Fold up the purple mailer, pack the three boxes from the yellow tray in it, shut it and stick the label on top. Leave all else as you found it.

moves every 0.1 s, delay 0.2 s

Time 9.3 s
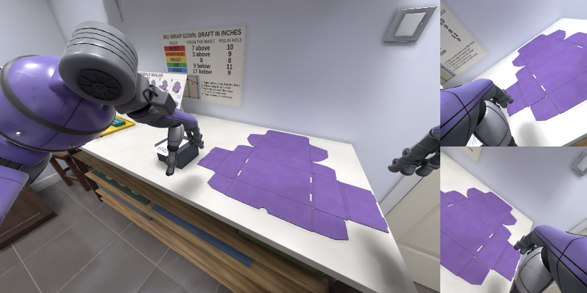C532 R573541284500600500540500592096t515488623i521606624m504606625r487607622e619518216 L482553320500600500460500408096t515512623i521394624m504394625r487393622e406542297 E525532

hold
R500498500 L500498500
R500493500e500501504 L500493500e502498501
R500486499e499498506 L500487499e504493500
R500481499e499492505 L500481499e503487499
R499476500e498486504 L500476500e503482499
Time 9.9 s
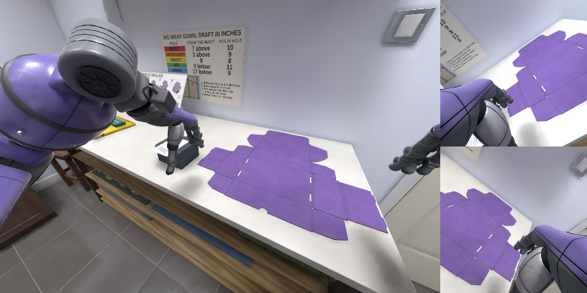C532 R573541285500600500540500592096t515488623i521606624m504606625r487607622e619522218 L482553321500600500460500408096t515512623i521394624m504394625r488393622e407545298 E525532

R500472500e497484505 L500472500e505480501
R500469500e497482505 L500469500501500500500e506479502
R500474500501500500500e497482503 L500473500e505481501
R500476500e498482501 L500475500e503481500
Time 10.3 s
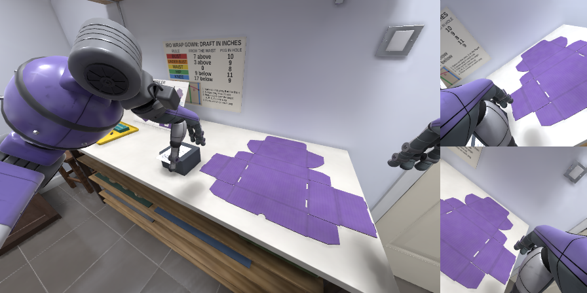C532 R574539287500600500540500592096t515488623i521606624m504606625r487607622e618525222 L483550323500600501460501408096t515512623i521394624m504394625r487393622e410546301 E525532

R500477500e498481501 L500477500e502480499
R500478500e498480501 L500478500e501480499
R500478500e498481501 L500478500e502481499
R500477500e497481502 L500477500e502480499
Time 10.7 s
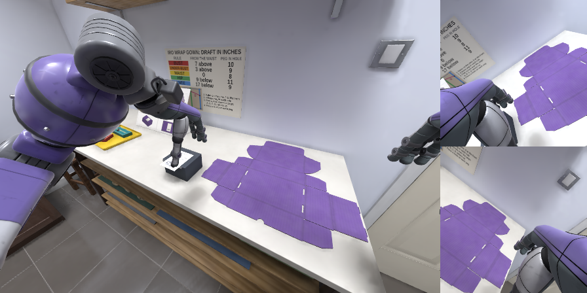C532 R575539288500600501540499592096t515488623i521606624m504606625r487607622e618525224 L484550325500600501460501408096t515512623i521394624m504394625r487393622e412546302 E525532

R500476500e497480501 L500476501e502479499
R500477500e497480501 L500477500e502480499
R500479500e498481500 L500480500e501481498
R500480500e498481500 L500480500e501481498
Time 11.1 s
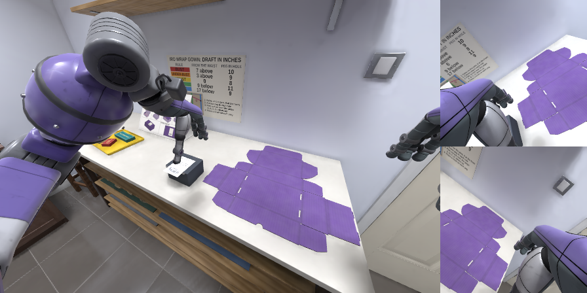C532 R576538290500600501540499592096t515488623i521606624m504606625r487607622e618526226 L484549327500600501460501408096t515512623i521394624m504394625r487393622e414547304 E525532

R500481501e498483500 L500481500e501483498
R500485501e498486500 L500485500e501485497
R500491501499500500500e498489498 L501491501499500500500e499488495
Re499495499 Le500495497
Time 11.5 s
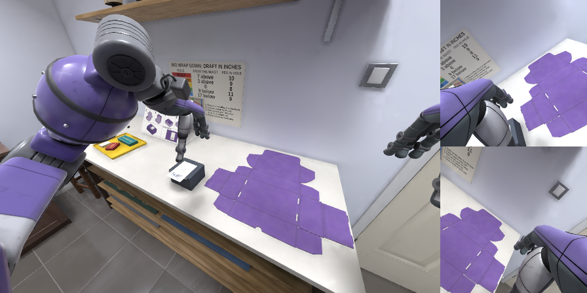C532 R577539293500600501540499592096t515488623i521606624m504606625r487607622e618529229 L485551329500600501460501408096t515512623i521394624m504394625r487393622e416549305 E525532

R501501500
hold
R500498500
hold
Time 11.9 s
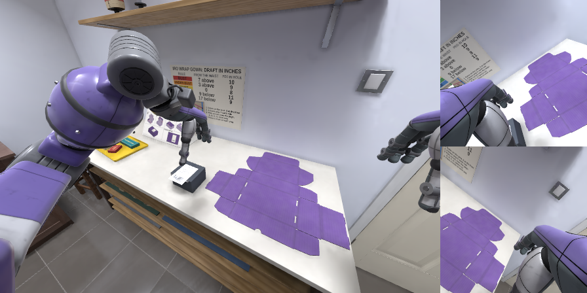C532 R577542294500600500540500592096t515488623i521606624m504606625r487607622e618530229 L486553330500600500460500408096t515512623i521394624m504394625r487393622e416550305 E525532

B501500499
B510500495
B525501489
B538501483
B542501480
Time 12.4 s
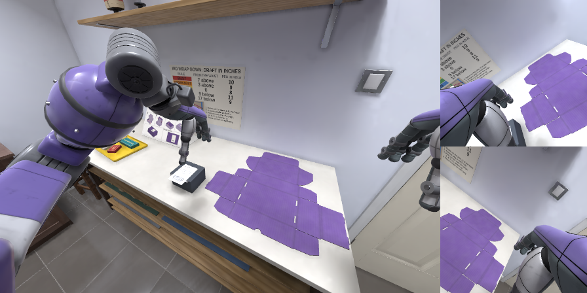C532 R577541294500600501540499592096t515488623i521606624m504606625r487607622e620530231 L486553330500600500460500408096t515512623i521394624m504394625r488393622e418550308 E525532

B535501483
B519501492
L497497494
hold
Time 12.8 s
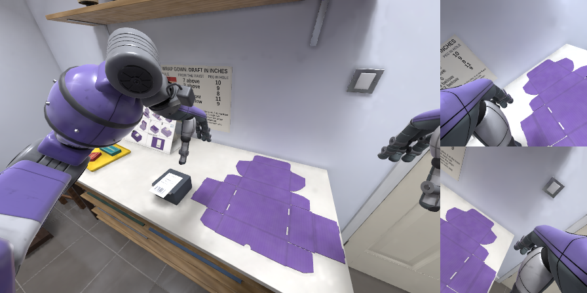C532 R577542294500600500540500592096t515488623i521606624m504606625r487607622e618529228 L486553329500600499460499408096t515512623i521394624m504394625r488393622e416550304 E525532

hold
hold
hold
hold
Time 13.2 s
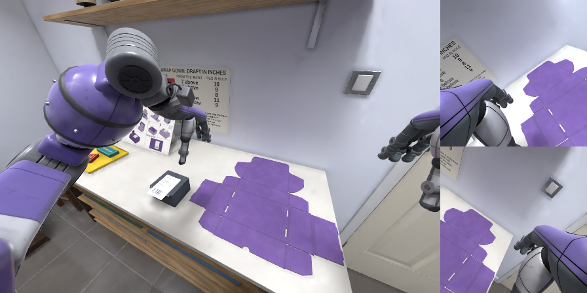C532 R577541294500600500540500592096t515488623i521606624m504606625r487607622e618530229 L486553330500600500460500408096t515512623i521394624m504394625r488393622e416550305 E525532

hold
E495505
E474526
E444555
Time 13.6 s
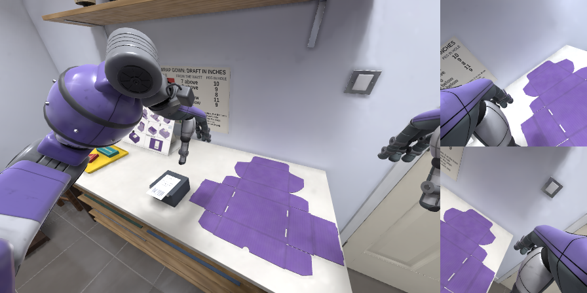C532 R577541294500600500540500592096t515488623i521606624m504606625r487607622e618530229 L486553330500600500460500408096t515512623i521394624m504394625r487393622e416550305 E525532

L500500500 E418581
E411587
E427572
hold
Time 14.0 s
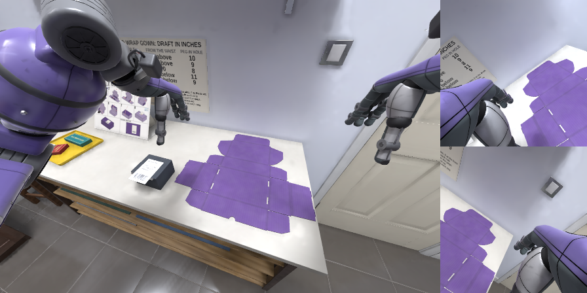C545 R560536310500600500519500598096t515488623i521606624m504606625r487607622e615524256 L463548325500600500481500402096t515512623i521394624m504394625r488393622e400545285 E512544

hold
hold
hold
hold
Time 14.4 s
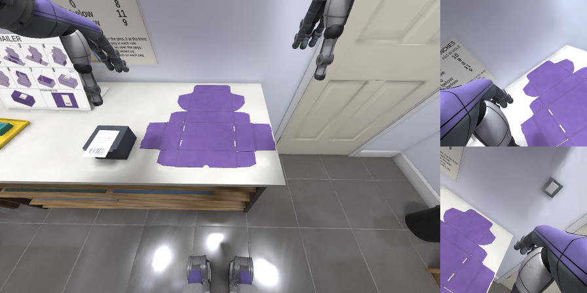C556 R542532322500600500499500600096t515488623i521606624m504606625r487607622e607520280 L444543317500600500501500400096t515512623i521394624m504394625r487393622e391540266 E500556

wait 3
Li498500500m500512501r500507501
Li496500500m500543488r500533498
Li495500500m501559464r501561474
Lm502544455r502555453
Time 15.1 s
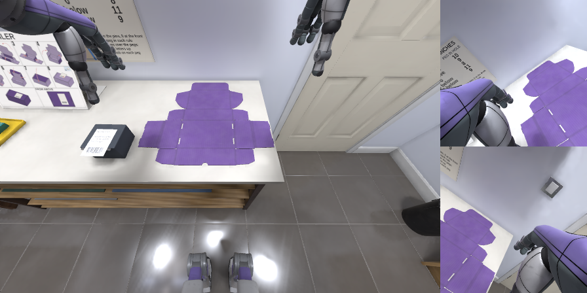C556 R542532322500600500499500600096t515488623i521606624m504606625r487607622e606520280 L444543317500600500501500400096t515512623i520394624m504401626r488398622e391540266 E500556

Li498500500m502520465r500530451
Lr500508472
Lm500502493r501501488
Lm500500495r501500495
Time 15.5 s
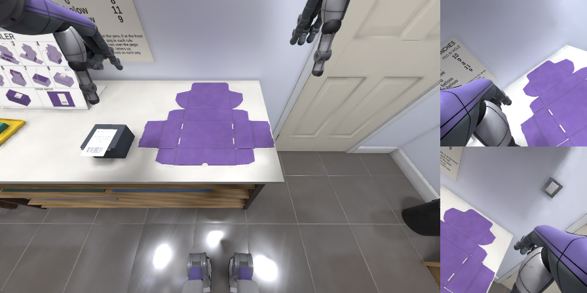C556 R542532322500600500499500600096t515488623i521606624m504606625r487607622e606520280 L444543317500600500501500400072t515512623i516395624m506456580r489459574e391540266 E500556

Rm500499500 Lm500500497
Ri498500500m500488501r500494501
Ri496500500m500457488r500467498
Ri495500500m502442464r502438474
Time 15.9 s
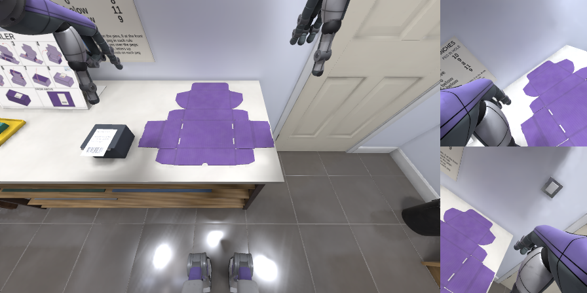C556 R542532322500600500499500600096t515488623i521606624m504603626r487606622e606520280 L444543317500600500501500400072t515512623i515394624m506456575r490459566e391540266 E500556

Rm502456455r502445453
Ri498500500m502480465r504470450
Rr502493472
Rm500498493r500498491
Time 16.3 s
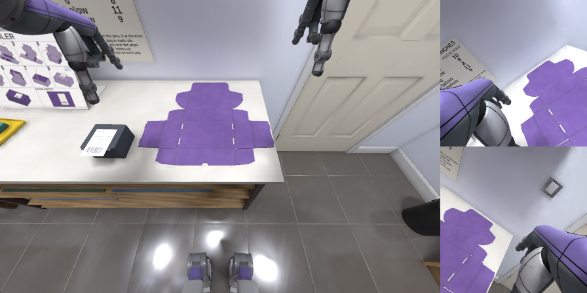C556 R542532322500600500499500600072t515488623i516604624m506545582r490541579e606520280 L444543317500600500501500400072t515512623i515394624m506456575r490459566e391540266 E500556

Rm500500495r500500495
hold
R498502500499500502500
R494505500498500504500
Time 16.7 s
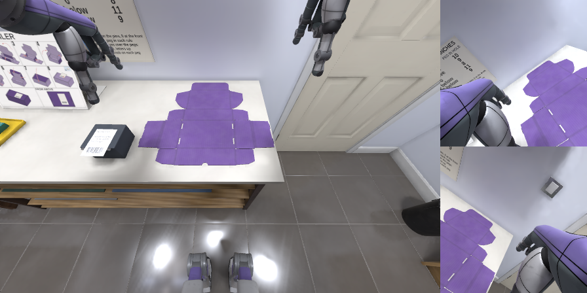C556 R542532322500600500499500600072t515488623i516605624m506544575r490540568e606520280 L444543317500600500501500400072t515512623i515394624m506456575r490459566e391540266 E500556

R489509500496501508500e500503500
R483512500493501512500e500504500
R479514499491502515500e501507500
R474516497489503519500e502509499
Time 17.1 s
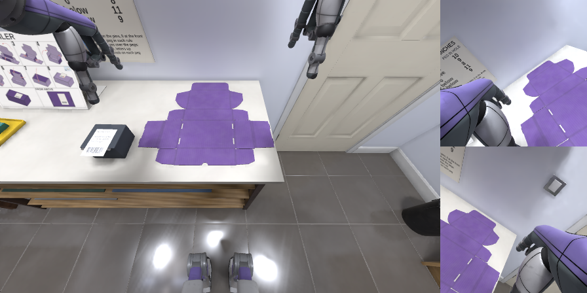C556 R539534322492600496499504600072t515488623i516605624m506544574r490540566e607521280 L444543317500600500501500400072t515512623i515394624m506456575r490459566e391540266 E500556

R471518496486504522500e502511499
R468516495483506526500e502512498
R465515495480509529500e502514498
R464511495476513531500e503514497
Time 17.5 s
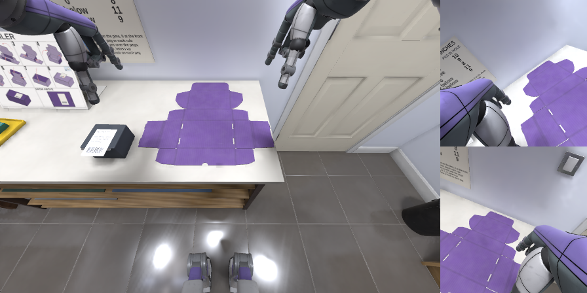C556 R526541320464591479500522597072t515488623i516606624m506544574r490540566e607526280 L444543317500600500501500400072t515512623i515394624m506456575r490459566e391540266 E500556

R464509497471516533500e503516497
R466504501467519535500e503517496
R470500507463522537500e503519495
R476498515459526537500e503519494
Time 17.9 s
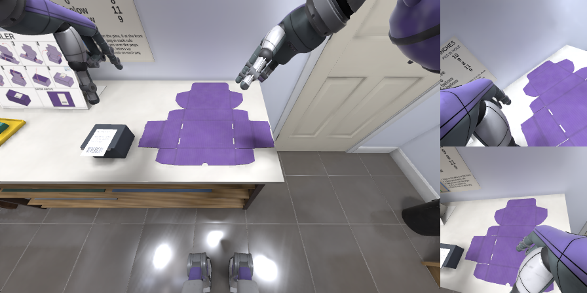C556 R510544317425554462500557582072t515488623i516606624m506544574r490540566e608532279 L444543317500600500501500400072t515512623i515394624m506456575r490459566e391540266 E500556

R484499525455529538500e503519493
R494502536452532537500e504518492
R505510546448535538500e504519491
R517520552447536537500e503521490
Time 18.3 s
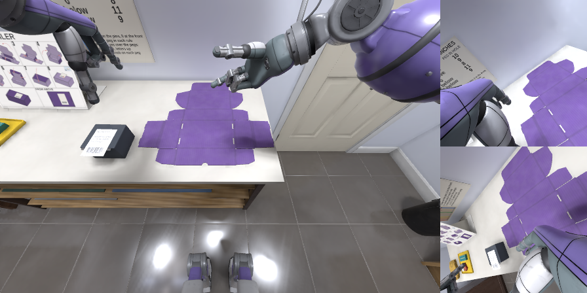C556 R499541328402480492479593529072t515488623i516606624m506544574r490540566e609540277 L444543317500600500501500400072t515512623i515394624m506456575r490459566e391540266 E500556

R529529556447538537500e502521490
R536531556448539539500e500518493
R536524555448538544500
R530506553451536551500
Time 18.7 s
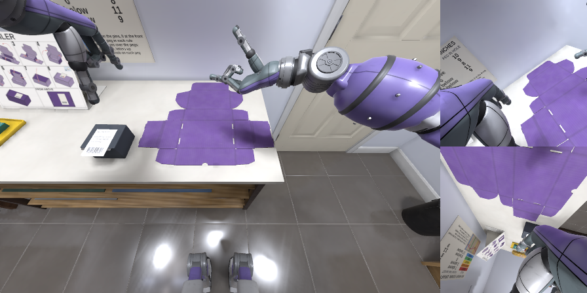C556 R511550354438457565434573484072t515488623i516606624m506544574r490540566e609548274 L444543317500600500501500400072t515512623i515394624m506456575r490459566e391540266 E500556

R520486546456532556500
R511474540457528562500
R502472530458524564500e472509522
R495480520458520562500e471507522
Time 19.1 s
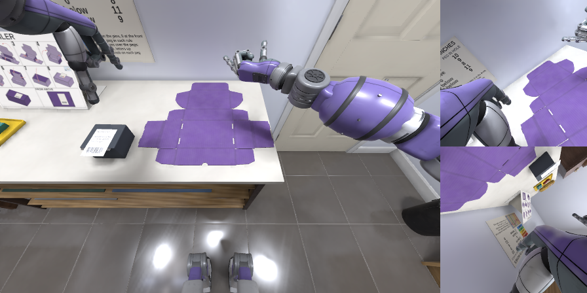C556 R522550373495488599400505495072t515488623i516606624m506544574r490540566e602554278 L444543317500600500501500400072t515512623i515394624m506456575r490459566e391540266 E500556

R492491511459518558500e471507520
R492504504460517550500e473508516
R498517501460518540500e475508512
R508532499462517527500e480508508
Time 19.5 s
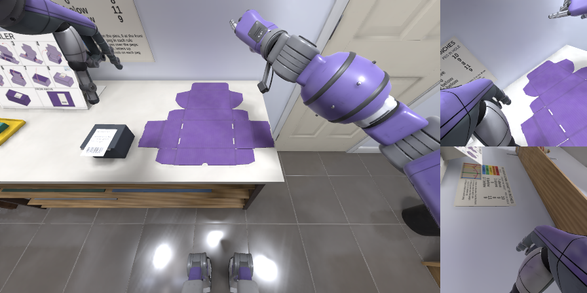C556 R521547380506552585433439542072t515488623i516606624m506544574r490540566e591556286 L444543317500600500501500400072t515512623i515394624m506456575r490459566e391540266 E500556

R517544496464516516500e485508504
R524551493466515507500e489508502
R527552488468512501500e492507500
R527551484470509498500e494507499
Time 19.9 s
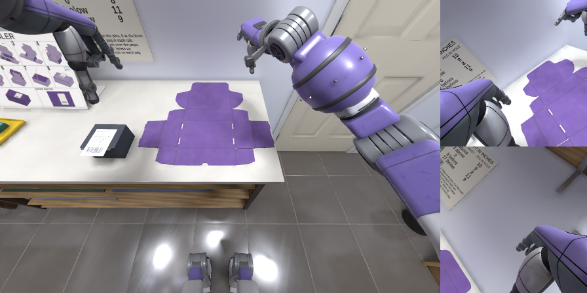C556 R525563378497589545468457584072t515488623i516606624m506544574r490540566e584560288 L444543317500600500501500400072t515512623i515394624m506456575r490459566e391540266 E500556

R524543482474507498500e495506499
R521538481476505498500e496506499
R515528483481503499500e497504499
R511521484485502499500e497503500
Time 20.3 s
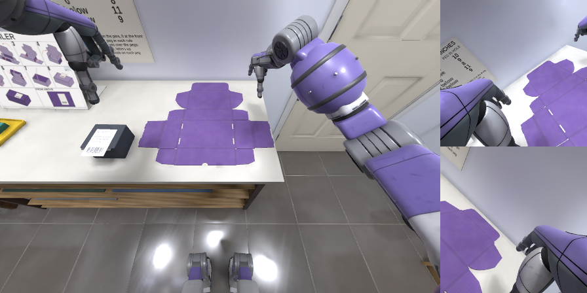C556 R537586369502600501480499598072t515488623i516606624m506544574r490540566e582563287 L444543317500600500501500400072t515512623i515394624m506456575r490459566e391540266 E500556

R508514488489501499500e498502500
R505509492493500500500
R502504497497500500500
hold
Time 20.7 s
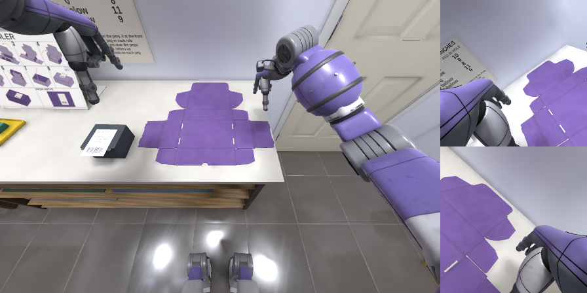C556 R540592363503599485482516597072t515488623i516606624m506544574r490540566e582564287 L444543317500600500501500400072t515512623i515394624m506456575r490459566e391540266 E500556

hold
hold
R500509500t500504501i500497501 L498522513499502500500t500496501i500503501e494501490
R500518500t500509502i500491502 L495543526497503500500t500491502i500509502e493508486
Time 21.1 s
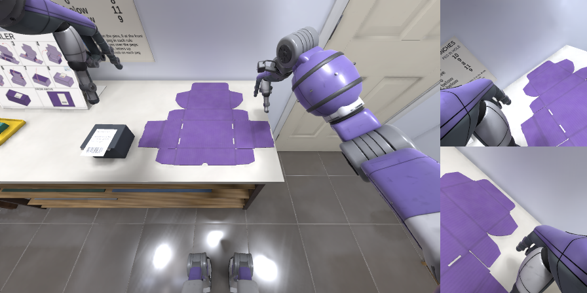C556 R541593363503599483482517597072t515488623i516606624m506544574r490540566e582564287 L444543317500600500501500400072t515512623i515394624m506456575r490459566e391540266 E500556

R500523500t500511501i500489501 L492554532496503500500t500489501i500511501
R499522501t500512500i500488500 L492554533497504500500t500488500i500512500
R500522500t500510496i500489493 L493555533497504501500t500490496i500511493
R500521500t500510490i500488486 L493555533497504501500t500490491i500512486
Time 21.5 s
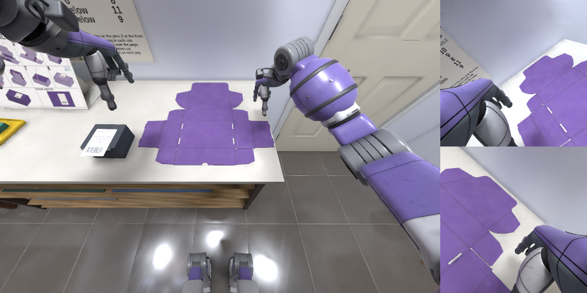C556 R541600363503599483482517597057t515498625i516595626m506544574r490540566e581567285 L442560327500600496497496400057t515502625i516405626m506456575r490459566e390546262 E500556

R500519500t500512483i500488483 L494554533497504500500t500488483i500512483
R500518500t501509486i501491489 L493555533497503500500t501491486i501509489
R500516500i500497495 L493555534497503501500t500496491i501503495
R500515500t500504497i500498499 L493554535497504501500t500496497i500502499
